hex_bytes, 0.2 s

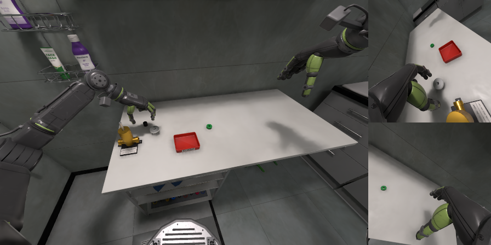R 354 186 377, 0 100 0, -2 0 100, 96, tips 15 -12 123, 21 106 124, 4 106 125, -13 107 122, -28 104 102. L -188 378 419, 0 100 0, -93 0 -37, 69, tips 15 -5 125, 24 -89 126, 7 -88 126, -10 -40 66, -21 -40 59. Camera 493, 0 69 72, 100 0 0

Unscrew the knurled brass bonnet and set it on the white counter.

8008008008008008000008008008008008008008008008008008008008008008008328AF77C803801B2A47D80080080080080080080080080080080080080D80E80B
